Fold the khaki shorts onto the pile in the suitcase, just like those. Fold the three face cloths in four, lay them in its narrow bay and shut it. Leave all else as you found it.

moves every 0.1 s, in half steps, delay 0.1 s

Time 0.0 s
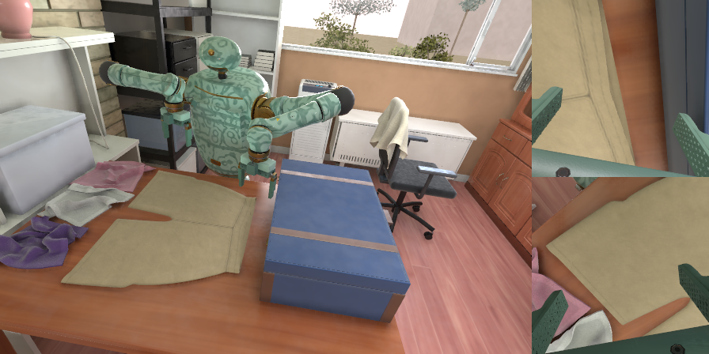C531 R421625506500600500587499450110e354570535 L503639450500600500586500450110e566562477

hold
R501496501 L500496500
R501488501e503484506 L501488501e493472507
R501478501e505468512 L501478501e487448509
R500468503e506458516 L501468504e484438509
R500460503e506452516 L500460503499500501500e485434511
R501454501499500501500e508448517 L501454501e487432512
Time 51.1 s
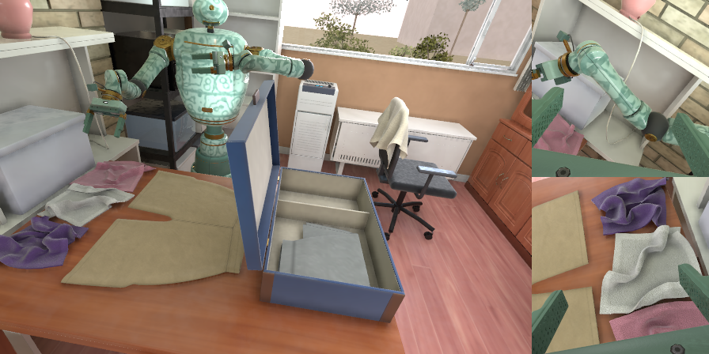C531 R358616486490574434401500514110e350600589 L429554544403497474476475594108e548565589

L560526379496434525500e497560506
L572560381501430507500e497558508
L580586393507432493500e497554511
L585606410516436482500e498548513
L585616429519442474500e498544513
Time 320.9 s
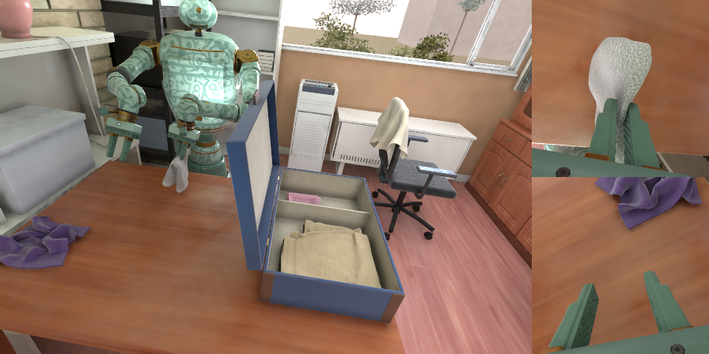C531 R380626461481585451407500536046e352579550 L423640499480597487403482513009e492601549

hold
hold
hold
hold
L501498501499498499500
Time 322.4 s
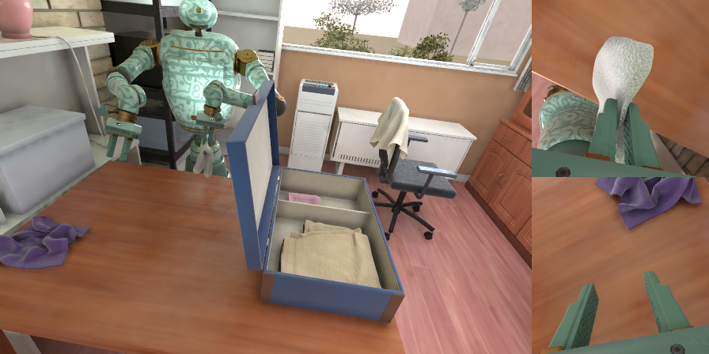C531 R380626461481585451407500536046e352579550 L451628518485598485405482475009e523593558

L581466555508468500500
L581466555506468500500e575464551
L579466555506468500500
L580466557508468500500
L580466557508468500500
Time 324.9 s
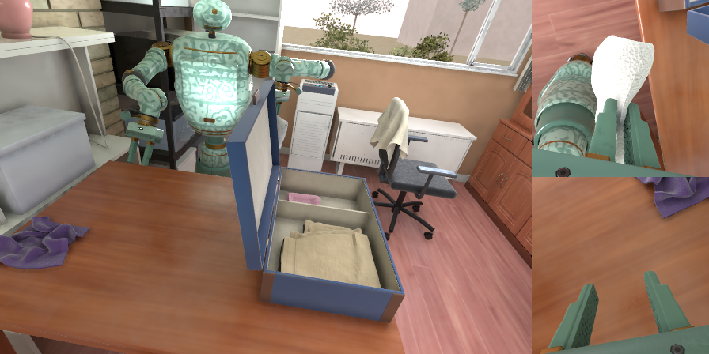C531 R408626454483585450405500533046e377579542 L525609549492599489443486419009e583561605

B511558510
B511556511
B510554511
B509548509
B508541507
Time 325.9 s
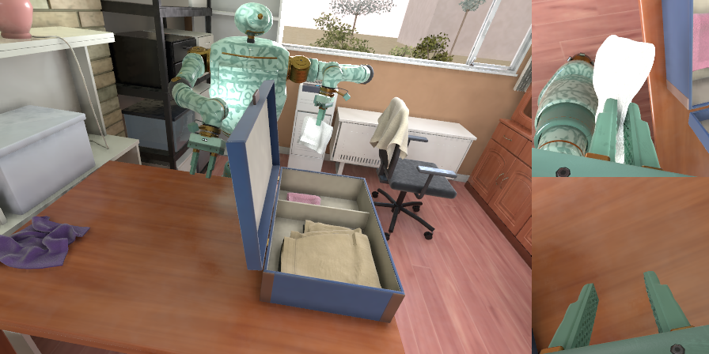C531 R456625444485585449404500528046e420579530 L568608544492599489448486416009e622561603

hold
hold
hold
hold
hold
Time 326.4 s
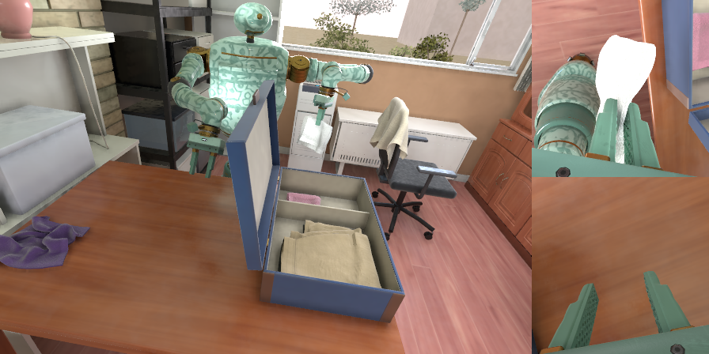C531 R456626444485585450404500528046e420579530 L567608544492599489447486416009e622561603

hold
hold
L502500496500496500500
L502500490499490499500
L505500482497482497500
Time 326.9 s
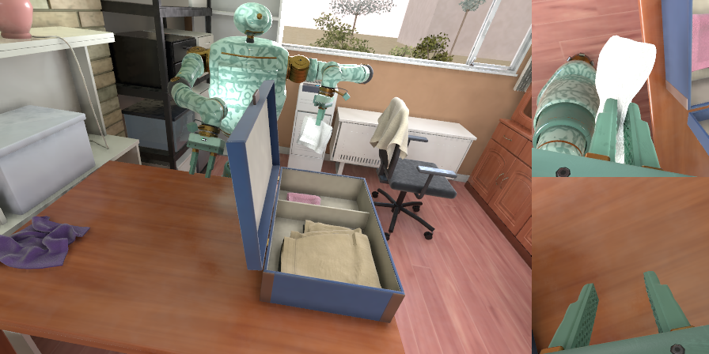C531 R455626444485585449404500528046e420579530 L568609543493599488450486415009e622561602

L510500472497474497500
L511500465499468496500
L511500462497464494500
L510500461496464496500
L511500462496464496500
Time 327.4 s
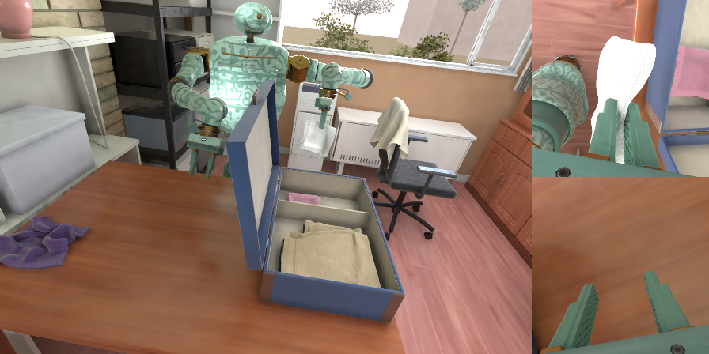C531 R455626444485585450404500528046e420579530 L570609535499599485472486405009e622565595

L513500461497464494500
L513500461496466493500
L511500462495466494500
L513500464496464496500
L513500464496464496500
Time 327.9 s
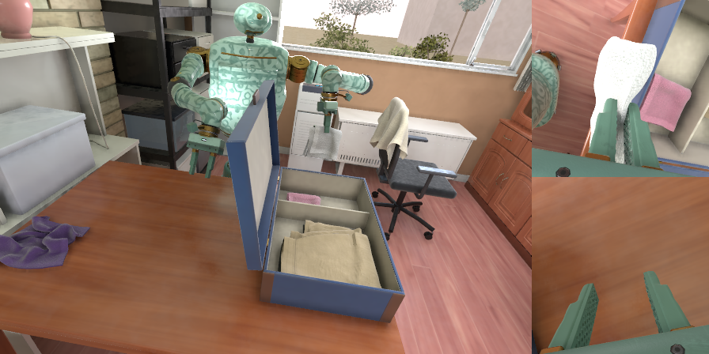C531 R455626444485585449404500528046e420579530 L574609524510598483505483402009e619570584

L511500462497464494500
L511500462497464494500
L513500464496464496500
L513500464495464494500
L513500464495464494500
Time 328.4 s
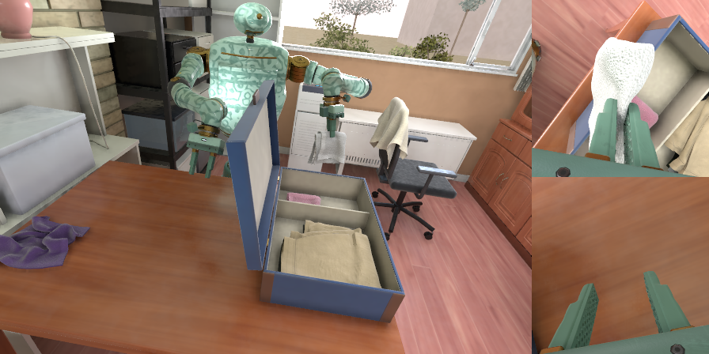C531 R455626444485585449404500528046e420579530 L577609514519597485535479409009e615572575

L511500462496464496500
L511500462496466496500
L511500465497466494500
L511500465497464494500
L511498465496464496500
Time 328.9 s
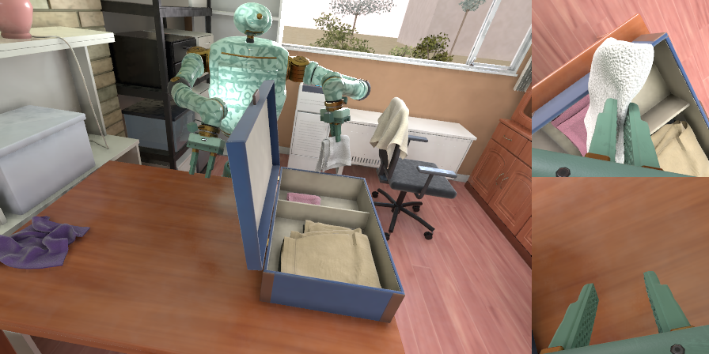C531 R455626444485585449404500528046e420579530 L580610505527596490558475422009e611572567

L511498465495464494500
L511500465495464494500
L511500462496464496500
L510500464496466496500
L511500465496466496500
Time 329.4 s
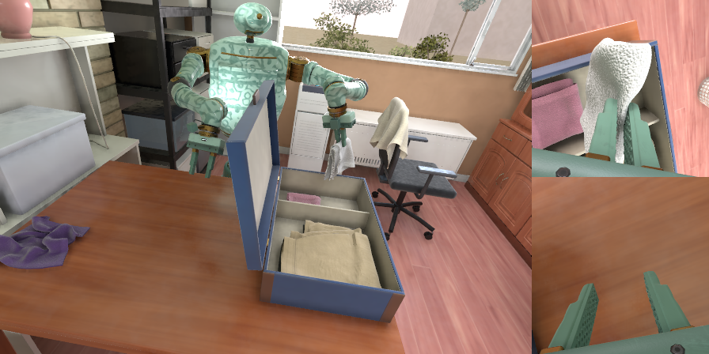C531 R455626444485585449404500528046e420579530 L584610494534594498580470448009e604569557

L511498465495466494500
L511500465495464494500
L510502466496466496500
L513504466496468496500
L517510468496472496500
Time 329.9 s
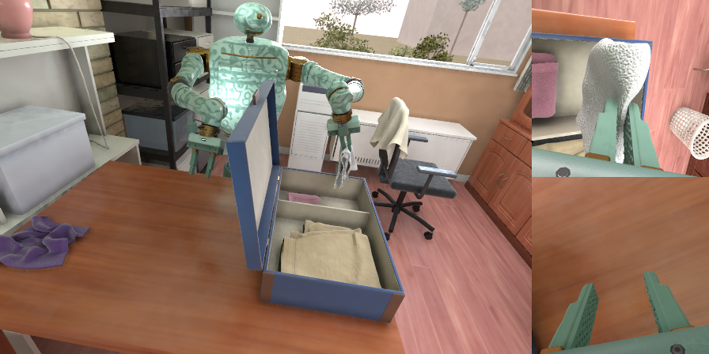C531 R455626444485585450404500528046e420579530 L587610485537593506590465475009e596568548

L519518471496478496500
L524528475497484497500
L532536479497490497500
L537544482
L539548483
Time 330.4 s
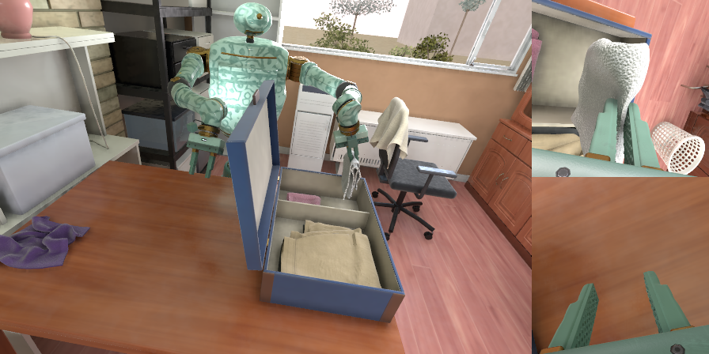C531 R455626444485585450404500528046e420579530 L594619478539592510592463488009e590572544

L537548487
L533544488
L524532491
L516520494
hold
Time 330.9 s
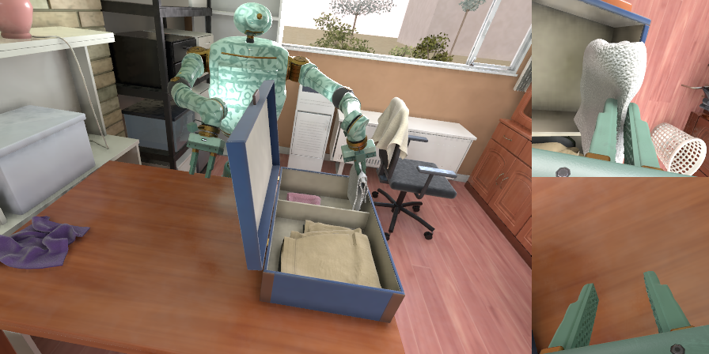C531 R455626444485585450404500528046e420579530 L601629476538592510592463488009e587577543

L501502501499500499500
hold
hold
L500498500
hold
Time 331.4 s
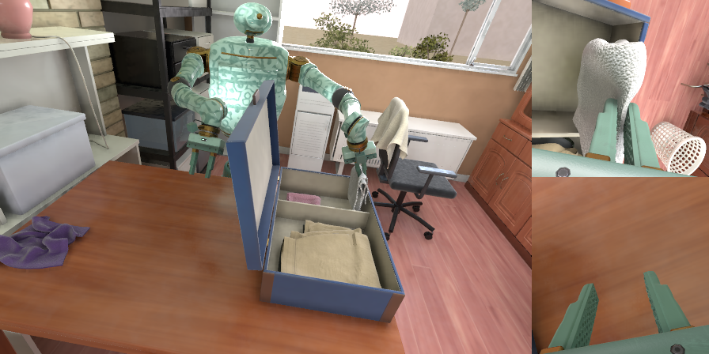C531 R455626444485585450404500528046e420579530 L602629476539592510592462488009e587577543

hold
hold
hold
hold
L501504501
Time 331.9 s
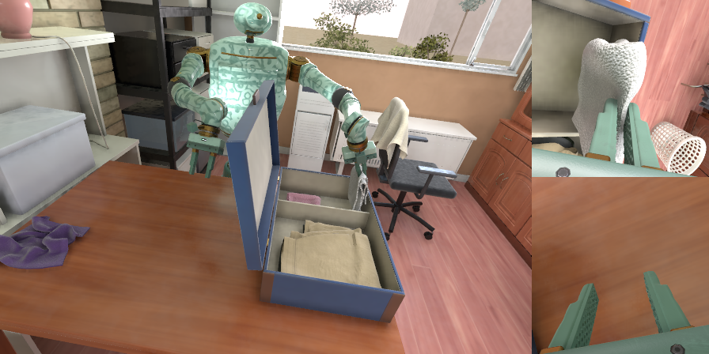C531 R455626444485585450404500528046e420579530 L602629475539592510592462488009e587577543

L503510500
L506520500
L508528500
L511536500
L511538500
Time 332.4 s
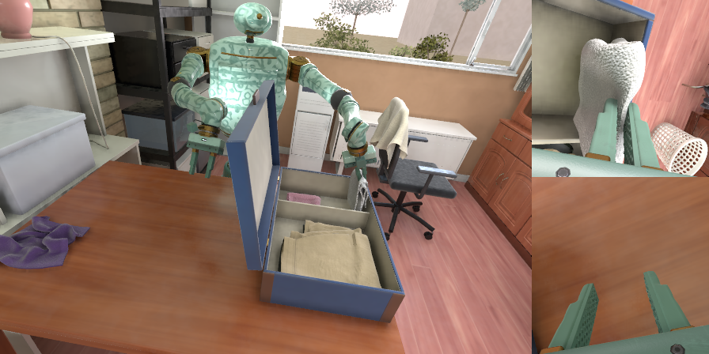C531 R455626444485585450404500528046e420579530 L603634475539592510592462488009e586579543

L506540500
L499538501
L491534503
L484530504
L477526505
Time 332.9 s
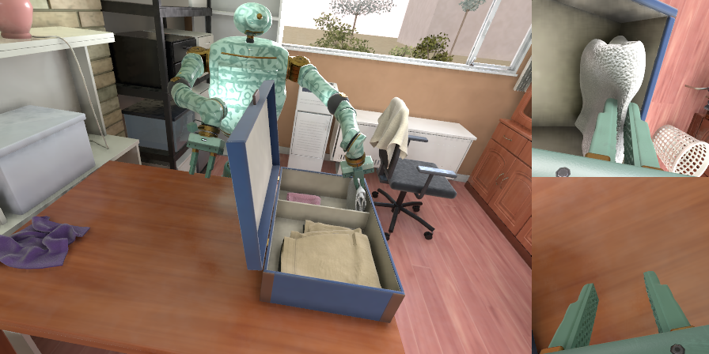C531 R455626444485585450404500528046e420579530 L603645476539592510592462488009e583583542

L469526505
L466524504499500501500
L464524506
L466524507
L466524507500498503500
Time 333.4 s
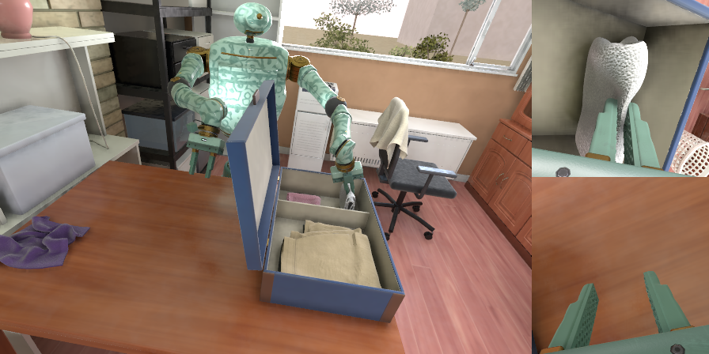C531 R455626444485585450404500528046e420579530 L594652477539592509592463487009e581588543

L467522506
L469522505500500503500
L470524506500500503500
L473522506
L476520503
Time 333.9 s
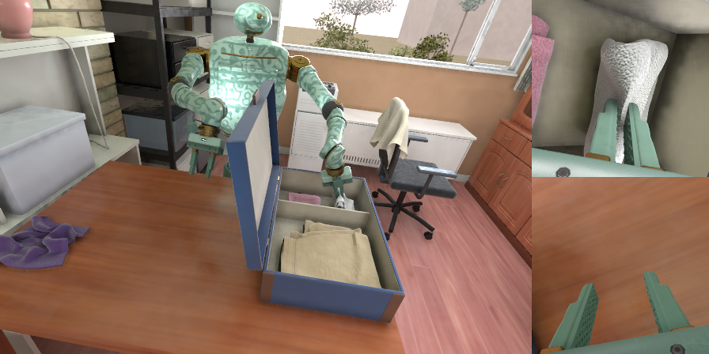C531 R455626444485585450404500528046e420579530 L586659478537593509593465487009e579591543

L477520505500500503500
L480520505
L481520504
L481518504
L481518504
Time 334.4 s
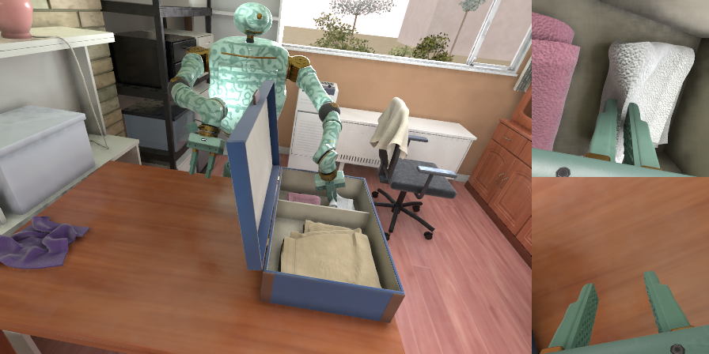C531 R455626444485585450404500528046e420579530 L581664478536593509593466487009e575594542

L484518504
L487516504
L489510502
L493506501
hold
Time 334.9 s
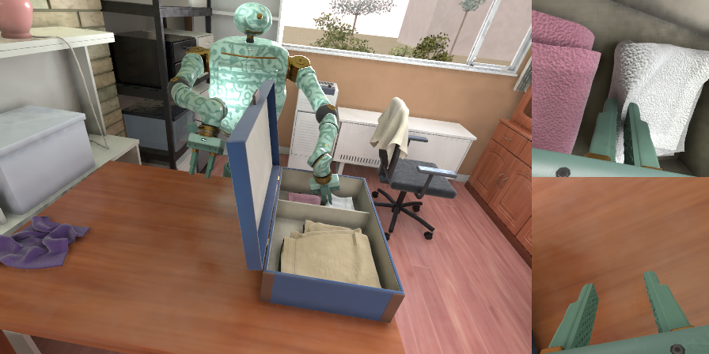C531 R455626444485585450404500528046e420579530 L577668479536593509593466487009e573596542

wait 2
L499498501
L496496501501500501506
L494496503
L493494501500500503513
L491492503500498506500
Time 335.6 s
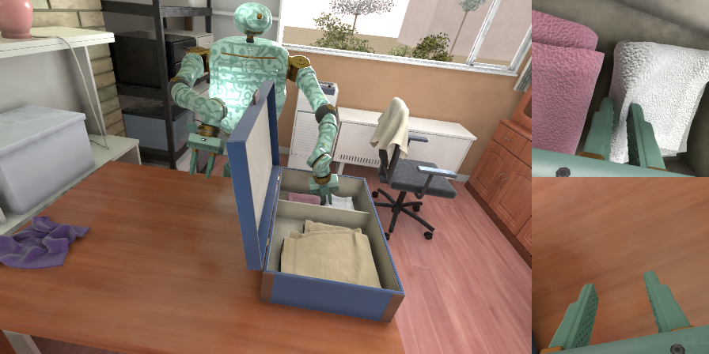C531 R455626444485585450404500528046e420579530 L576668479535593510593467487027e573595542

L491490503500498506510
L490484501500500506500
L490480501501500504504
L491472503503500506500
L494468503501500507504
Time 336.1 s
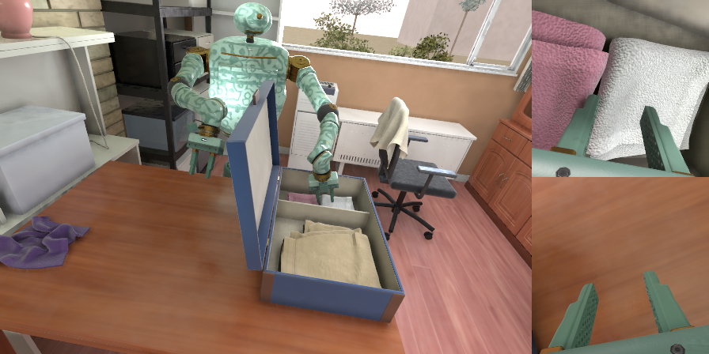C531 R455626444485585450404500528046e420579530 L574664479531595510595471487042e575594542

L497460503501500507500
L500450503501500507506
L506440503501500507500
L511434503501498507507e531466504
L515428505503498509500e531462504
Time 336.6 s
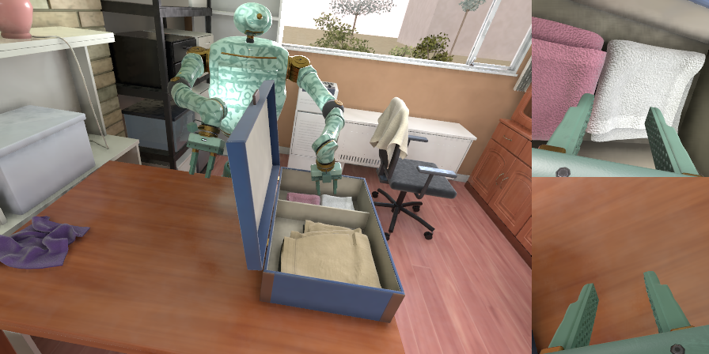C531 R455626444485585450404500528046e420579530 L574651479524596511596477487059e582588544

L520422504501498510505e531460504
L520426504501498510500
L518436505503500509500
L513452505503500506500
L507468502
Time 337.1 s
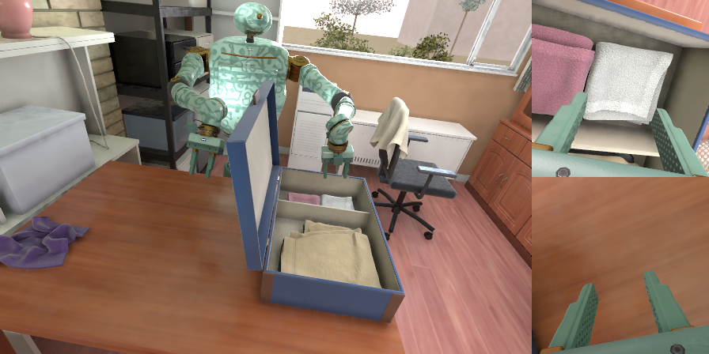C531 R455626444485585450404500528046e420579530 L579633480516598512598485487064e589579545

hold
L501496501500500500503
hold
hold
L499498501
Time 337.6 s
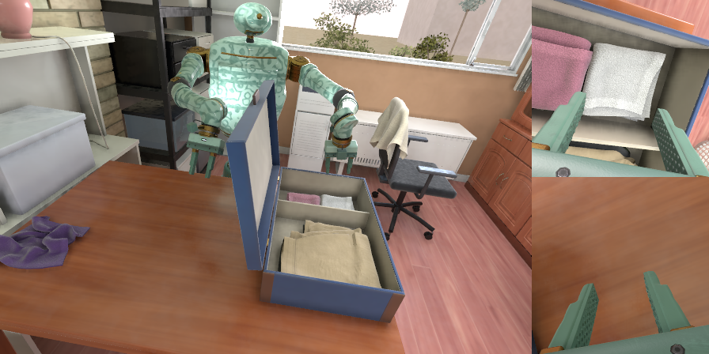C531 R455626444485585450404500528046e420579530 L580631480516598512598486488067e589579545

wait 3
R498500504500504497500 L503500509501502501497
R497502506499508493500 L505500520501504501500
R494504508498516489500 L510498537504508502495
R492504512496524484500 L517498550506512503489
R492506515496530481500 L520498560507516504500
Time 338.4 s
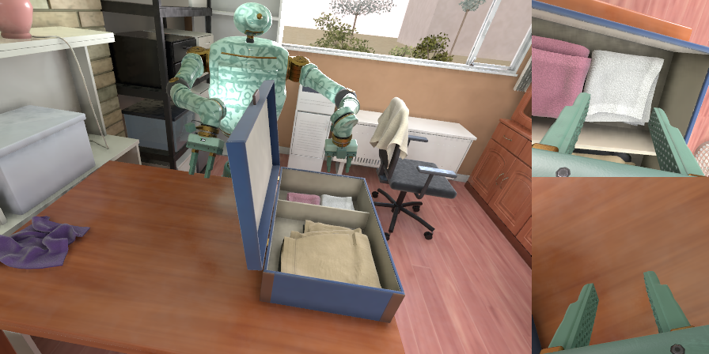C531 R455626445486585450407506536046e417580530 L581631486515598513598487483053e595579550

R492508515498532480500 L520498566507518504494
R491510517498532477500 L520498569508518503500
R491508517497532479500 L522498567508516503500
R490510515497534479500 L522500570508518503500
R492510515497532479500 L522500567508518506500
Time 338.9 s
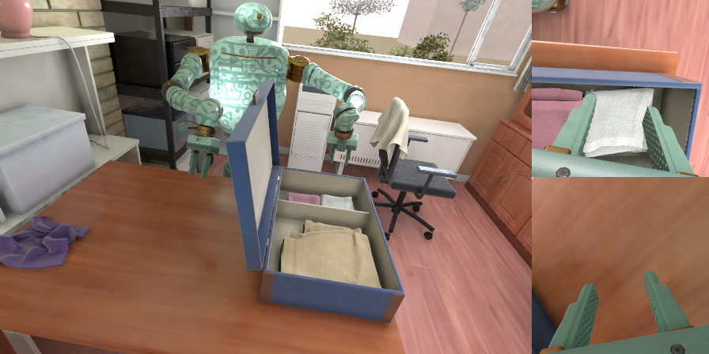C531 R452629449488586451422522559046e413583532 L586630501515598516595491469047e605578560

R490508515497532479500 L522498567508518506500
R488508517497532479500 L520498569508518503500
R490508515497532479500 L517498566508518503500
R491508514498530480500 L511500561508520506500
R494508511498526483500 L497502552507524507500
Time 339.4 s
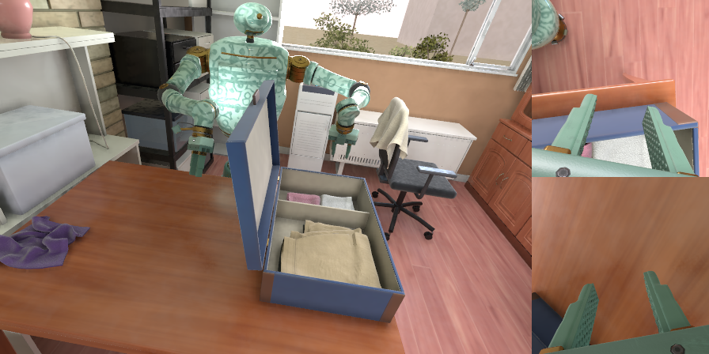C531 R450631453491587452452538579046e407588534 L591631520514597520587498451047e615575576

R494506511498522486500 L480504543504528507500
R494506508499518487500 L463506534503532509500
R496504507498514489500 L451506527502534511500
R496502507497514491500 L444508522504536513500
R496502507499514493500 L443510521504538513500
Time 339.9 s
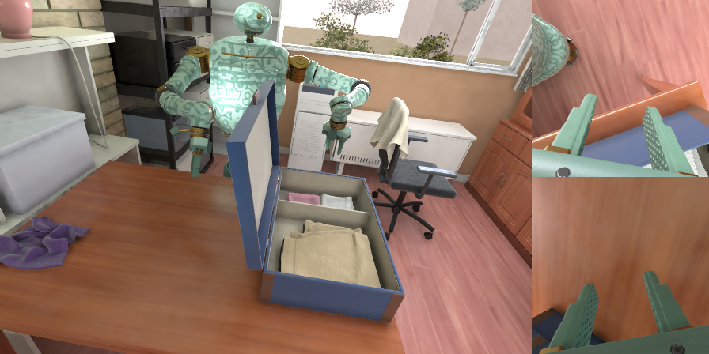C531 R448633455493587451471545585046e404591536 L583632529512597519570506429047e616575580

R496504507499514490500 L441510522502538511500
R496504507499512490500 L441508522501536513500
R496502507499512490500 L441508522501536513500
R498502507499512493500 L443508521502538511500
R498504507499514493500 L444508522502538511500
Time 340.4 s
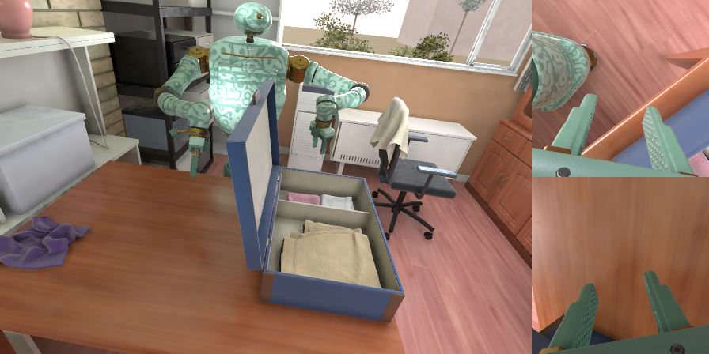C531 R447634456494587451486547587046e402592537 L567635534508598518540513409047e614579576

R496504507499514490500 L441508522501536513500
R496502507499514490500 L441508522501536513500e482532484
R496502507497512491500 L441508522502536511500e482530481
R494502505497512491500 L443510523502538511500e480528478
R491504505500514492500 L443508523501538513500
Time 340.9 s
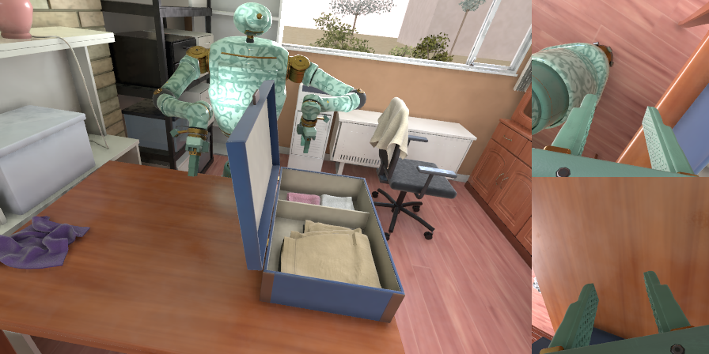C531 R446635458495587451500549587046e400594539 L552637539504598517506517402047e610586571

R488506505500516492500 L441508522502538514500
R484506504499516493500 L443508521501536513500
R479506503499516493500 L441508522502538511500
R476506503500518492500 L441508525502538511500
R476508503500518492500 L443508523501538513500
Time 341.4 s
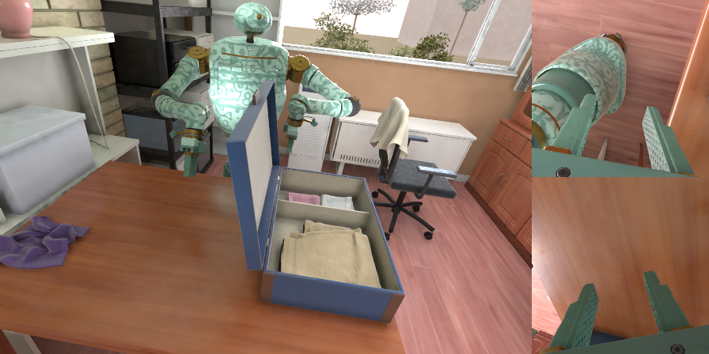C531 R443636459495587451515549586046e398596540 L538640544499598518474517405047e604592566

R476508503500518492500 L443508523501536513500
R473508503499518493500 L444508522501536513500
R473508503499518493500 L444508522501536513500e455538484
R476508503500518492500 L443508523502538511500
R476508503500518492500 L441508525504538513500
